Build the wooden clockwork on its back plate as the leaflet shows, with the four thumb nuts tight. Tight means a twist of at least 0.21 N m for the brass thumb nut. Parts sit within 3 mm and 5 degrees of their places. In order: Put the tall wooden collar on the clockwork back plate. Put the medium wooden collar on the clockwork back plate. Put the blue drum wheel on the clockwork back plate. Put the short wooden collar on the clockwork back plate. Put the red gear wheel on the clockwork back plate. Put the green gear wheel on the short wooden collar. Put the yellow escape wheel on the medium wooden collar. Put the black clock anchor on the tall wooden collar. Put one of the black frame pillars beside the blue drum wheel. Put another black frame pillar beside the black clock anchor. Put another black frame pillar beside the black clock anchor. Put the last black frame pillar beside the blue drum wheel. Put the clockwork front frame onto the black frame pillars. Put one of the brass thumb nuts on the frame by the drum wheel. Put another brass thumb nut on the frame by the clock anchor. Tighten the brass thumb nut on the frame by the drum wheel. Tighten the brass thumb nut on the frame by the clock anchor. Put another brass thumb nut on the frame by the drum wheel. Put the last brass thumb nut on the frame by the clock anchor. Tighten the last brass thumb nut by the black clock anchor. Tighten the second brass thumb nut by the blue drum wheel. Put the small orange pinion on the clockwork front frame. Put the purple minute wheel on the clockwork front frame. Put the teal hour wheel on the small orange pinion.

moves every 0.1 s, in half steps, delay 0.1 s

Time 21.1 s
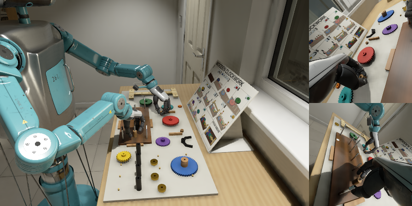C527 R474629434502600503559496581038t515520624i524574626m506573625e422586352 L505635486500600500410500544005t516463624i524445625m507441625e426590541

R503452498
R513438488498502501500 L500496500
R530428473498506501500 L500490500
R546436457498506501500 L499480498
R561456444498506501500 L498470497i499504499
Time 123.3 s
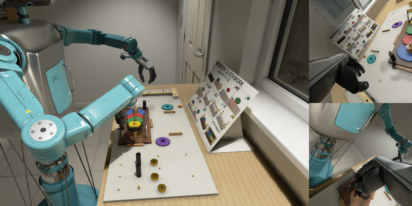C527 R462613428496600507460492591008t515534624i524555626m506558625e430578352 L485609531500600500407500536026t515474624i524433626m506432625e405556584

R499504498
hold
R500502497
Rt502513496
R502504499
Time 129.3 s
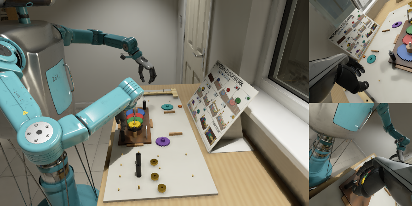C527 R463613425497600506467493594031t515524624i524570625m507570625e429578351 L485609531500600500407500536026t515474624i524433626m506432625e405556584

R524492451497536502500
R528498443496536501500
R528502436497536500500
R530506432497536500500
R533508429497536500500e468474466
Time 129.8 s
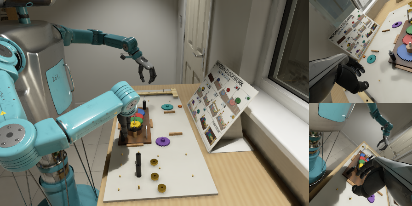C527 R470612410498600505500495600031t515524624i524570625m507570625e421573340 L485609531500600500407500536026t515474624i524433626m506432625e405556584

R535510428497536500500
R532512428496534501500
R530514432496534501500
R531514436496536498500
R525516443496536498500
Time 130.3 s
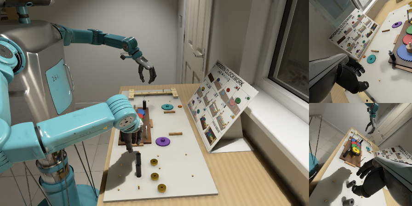C527 R479615391498600502533499595031t515524624i524570625m507570625e413568333 L485609531500600500407500536026t515474624i524433626m506432625e405556584

R522514452496534498500
R516512464499530498500
R511512475499522498500
R507514483499516498500
R505512489499510498500
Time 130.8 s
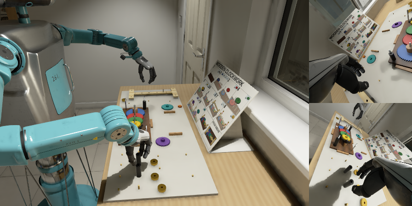C527 R483619380500600500557500582031t515524624i524570625m507570625e407565329 L485609531500600500407500536026t515474624i524433626m506432625e405556584

hold
R502502499
hold
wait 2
R496508505
R493516510
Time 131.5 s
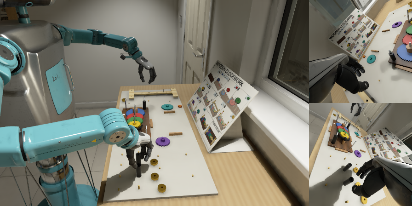C527 R484620379500600500559500581031t515524624i524570625m507570625e407565329 L485609531500600500407500536026t515474624i524433626m506432625e405556584

R491526511
R493532510
R497532507
R500526503
R500516500
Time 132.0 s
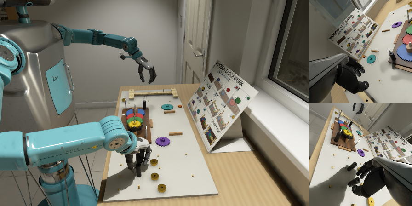C527 R482628381500600500559500581031t515524624i524570625m507570625e406568330 L485609531500600500407500536026t515474624i524433626m506432625e405556584

R499510498
R500506500
hold
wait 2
Rt500504501i500495500m500495500
hold
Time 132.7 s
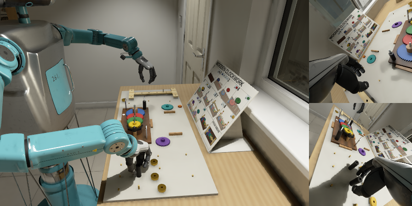C527 R482630381500600500559500581031t515524624i524569625m507570625e406569331 L485609531500600500407500536026t515474624i524433626m506432625e405556584

Rt500504500i500495500m500495500
Rt500506500i500495500m500495500
Ri500495500m500495500
Rt500505500i500494500m500494500
Rt500505500i500494500m500494500
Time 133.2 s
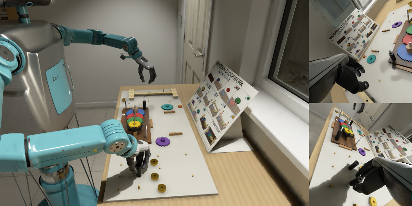C527 R482629381500600500559500581015t515531625i524561626m507561626e406569331 L485609531500600500407500536026t515474624i524433626m506432625e405556584

Rt500501500i500499500m500494500
Rt500504499i500497499m500498499
Rt501512496i499494498m499496497
Rt502517494i499492497m499494496
Rt502515495i498492497
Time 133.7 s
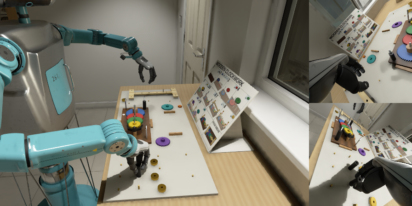C527 R482629381500600500559500581011t515533625i524559626m507558625e406569331 L485609531500600500407500536026t515474624i524433626m506432625e405556584

Ri498490497
hold
hold
hold
hold
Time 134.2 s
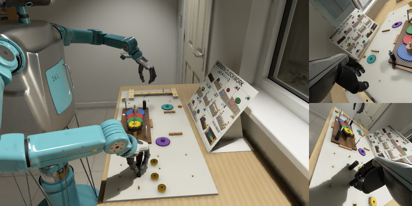C527 R482629381500600500559500581008t515535624i525559626m506556624e406569331 L485609531500600500407500536026t515474624i524433626m506432625e405556584

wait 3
R500496500i497489496m500497499
R500490500
R500478500
R500466500
R500452510500504500500
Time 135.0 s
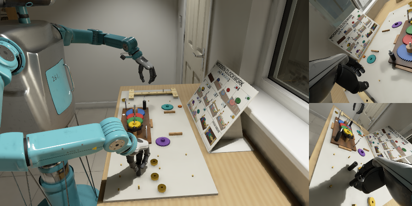C527 R482626381500600500559500581008t515535624i524559626m506556624e406567330 L485609531500600500407500536026t515474624i524433626m506432625e405556584

R503436528500508500500
R506434553500512500500
R506440577502516499500t502514496i497488496
R508452593502518499500t502513496
R509464602502518499500t502515495i497487495e555524539
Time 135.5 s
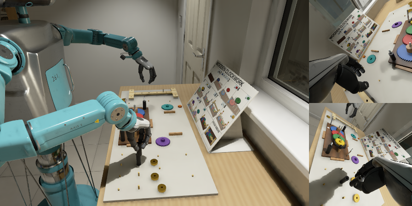C527 R483610394501600500567499574008t515535624i524559626m506556624e413568333 L485609531500600500407500536026t515474624i524433626m506432625e405556584

R510474606503518498500t503517494m500495498
R511482608503520498500t503519493i497485494
R508492600503520498500
R506500584503518498500m500495498
R504508561502514499500
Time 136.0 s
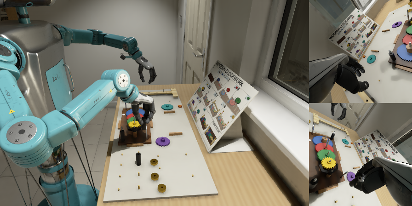C527 R486605420503600502578497562007t514535624i524559626m506555625e426575346 L485609531500600500407500536026t515474624i524433626m506432625e405556584

R502512538502510499500t503515495i498487495m500496499
R501510519t503513496i498488495m500498499
R500504507500502500500
hold
hold
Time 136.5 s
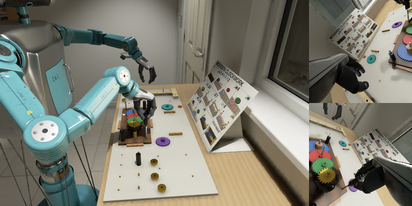C527 R487607429503600502583496556008t514535624i524559626m506556625e431579353 L485609531500600500407500536026t515474624i524433626m506432625e405556584

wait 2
R502502499
R503504498503500500500
R505506497
R503508498502500499500
R500510500
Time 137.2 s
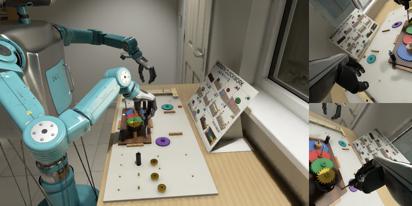C527 R488608429503600503583496555008t514535624i524559626m506556625e430579353 L485609531500600500407500536026t515474624i524433626m506432625e405556584

R498508501
R500506500
R500508500
R500508500
R500510500
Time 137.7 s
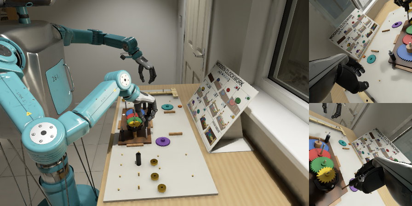C527 R488610429504600504583495555008t514535624i524559626m506556625e429580353 L485609531500600500407500536026t515474624i524433626m506432625e405556584

R500512500
R500512500
R500512500
R500512500
R500510500
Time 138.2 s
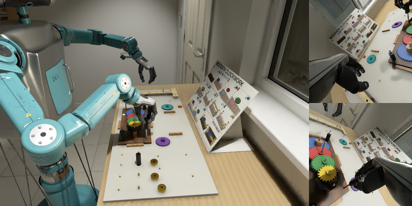C527 R488613429504600504583495556008t514535624i524559626m506556625e428581353 L485609531500600500407500536026t515474624i524433626m506432625e405556584

R500500500t504515495i497487495m500497499
Rt504516495i497486495
hold
hold
hold
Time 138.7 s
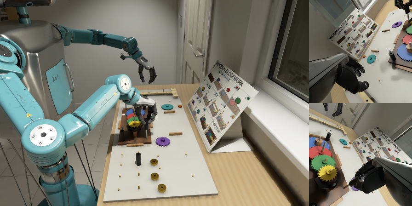C527 R488613429504600504583495556007t514535624i525559626m506555625e428581353 L485609531500600500407500536026t515474624i524433626m506432625e405556584

hold
hold
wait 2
R500504500
R500508500
R500512500
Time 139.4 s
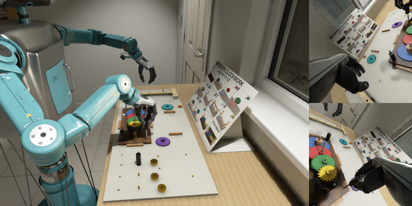C527 R488614429504600504583495556007t514535624i525559626m506555625e428581353 L485609531500600500407500536026t515474624i524433626m506432625e405556584

R500512500
R500512500
R500512500
R500512500t505516495
R500510500
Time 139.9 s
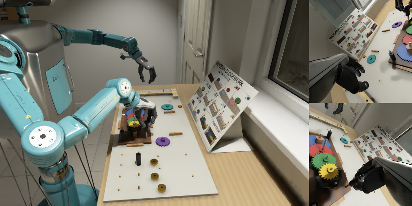C527 R488617429504600504583495556007t514535624i525559626m506555625e427583353 L485609531500600500407500536026t515474624i524433626m506432625e405556584

R500510500
R500512500
R500512500
R500512500t505517494i496485494
R500512500
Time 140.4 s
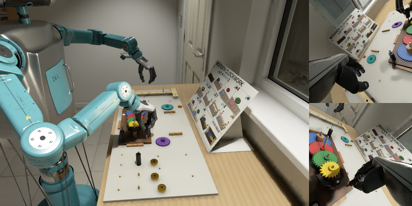C527 R488620429504600504583495556007t515535624i525559626m506555625e426584353 L485609531500600500407500536026t515474624i524433626m506432625e405556584

R500512500t504518494i496484494
R500510500
R500510500
R500512500
R500512500
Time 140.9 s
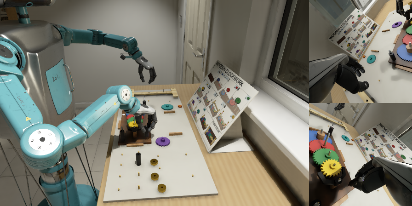C527 R488623429504600504583495555007t516535624i523559626m506555625e426585353 L485609531500600500407500536026t515474624i524433626m506432625e405556584

R500512500
R500512500
R500512500
R500512500
hold
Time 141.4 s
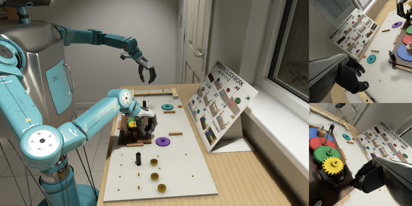C527 R488626429504600504583495556007t516535624i523559626m506555625e425586354 L485609531500600500407500536026t515474624i524433626m506432625e405556584

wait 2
Rt502512496i498490496m500499499
Rt500502500i500498500m500499500
Rt500499500i500501500m500501500
Rt500499500i500501500m500502500
Rt500498500i499502500m500503500
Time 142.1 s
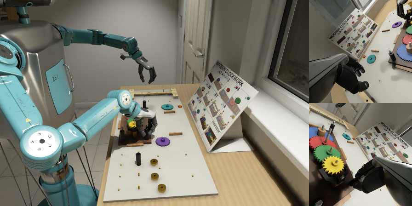C527 R488627429504600504583495555010t515533625i524561627m506555625e425586354 L485609531500600500407500536026t515474624i524433626m506432625e405556584

Rt500498499i499502499m500503500
Rt500493499i500507499m500510500
Rt500491500i500509500m500512501
Rt500493501i501507500
Ri501502500
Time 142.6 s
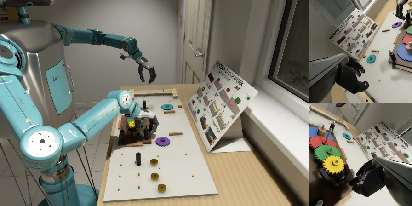C527 R488627429504600504583495556030t515524624i523570626m506568625e425586354 L485609531500600500407500536026t515474624i524433626m506432625e405556584

Rt500499500
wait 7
R500496500
R500486500
R500472500
R500454500
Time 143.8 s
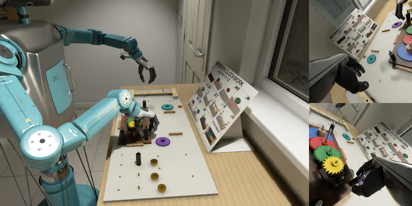C527 R488626429504600504583495556031t515524624i524570626m506570626e425586354 L485609531500600500407500536026t515474624i524433626m506432625e405556584

R497442490
R494440465498506501500
R490456438498510504500
R487482416498512504500
R486506404498512504500
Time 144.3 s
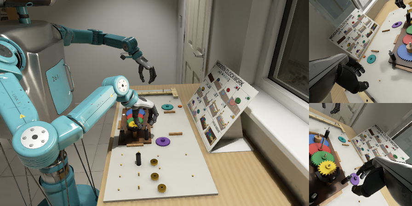C527 R486612420503600503586496551031t515524624i524570626m506570626e422578345 L485609531500600500407500536026t515474624i524433626m506432625e405556584

R484518403498510504500
R485522410497510502500
R487524423497510502500
R491524443498510501500
R496524464498506501500
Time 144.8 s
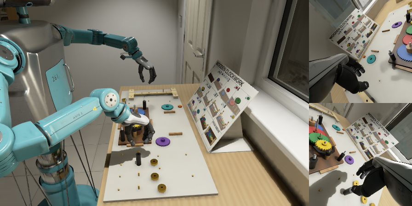C527 R482616398501600501590499543031t515524624i524570626m506570626e410571333 L485609531500600500407500536026t515474624i524433626m506432625e405556584

R499518481
R500508493500502500500
R499502498
hold
hold
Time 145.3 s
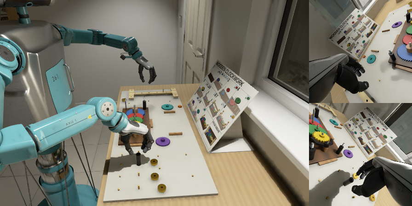C527 R481620392500600500592499540031t515524624i524570626m506570626e407570331 L485609531500600500407500536026t515474624i524433626m506432625e405556584

hold
R500508507
R499518513498500501500
R498528514
R498532514e505512507
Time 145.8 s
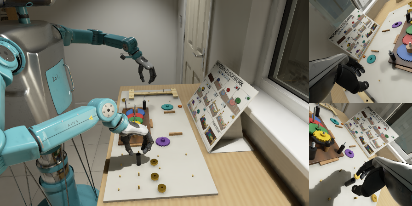C527 R481623394500600499592500540031t515524624i524570626m506570626e408572333 L485609531500600500407500536026t515474624i524433626m506432625e405556584

R499530508
R501524502
R500518500
R500510500
hold
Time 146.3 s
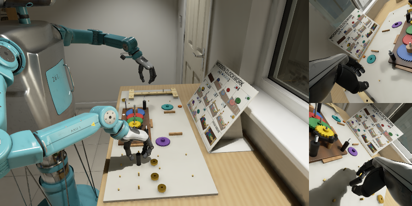C527 R481629395500600500592500540031t515524624i524570626m506570626e408574334 L485609531500600500407500536026t515474624i524433626m506432625e405556584

R500502500
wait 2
Rt500503500i500496500m500497500
Rt500506500i500494500m500495500
Ri500494500m500494500
Rt500505500i500493500m500494500
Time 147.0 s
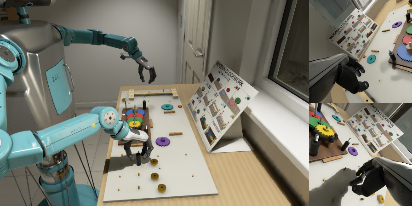C527 R481629396500600500592500540024t515527624i524565626m506566626e408574334 L485609531500600500407500536026t515474624i524433626m506432625e405556584

Rt500504500i500493500m500494500
Rt500504500i500493500m500494500
Rt500505500i499493500m500494500
Rt500500499i499493500m500494500
Rt500505498i499496498m500498498
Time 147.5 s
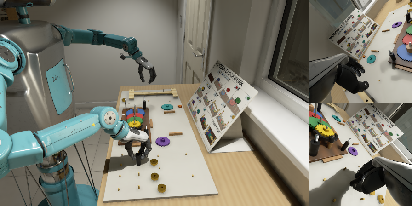C527 R481629396500600500592500540011t515532625i524557626m506559626e408574334 L485609531500600500407500536026t515474624i524433626m506432625e405556584

Rt501513496i498494497m500495497
Rt502521493i498492495m500493495
Ri498491496m500492496
hold
Rm499491496
